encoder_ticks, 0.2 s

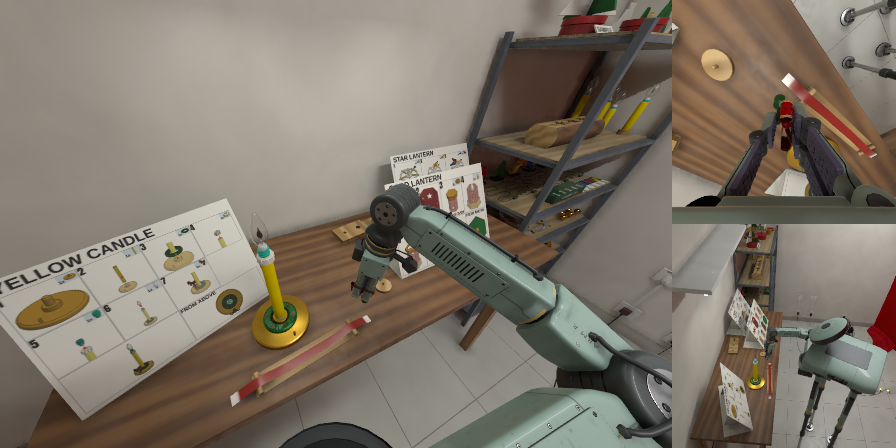R joints 78 89 -70 126 105 -98 -21, 593 -66 893, 5 16 -99, -95 31 0, 18. Torso joints 599. Base. Camera 243 0 1344, 81 0 -59, 0 -100 0
2934,3060,1256,3484,3246,932,1806,18,599,0,0,2048

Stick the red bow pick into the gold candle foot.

2925,3058,1256,3488,3258,925,1763,0,600,0,0,2048
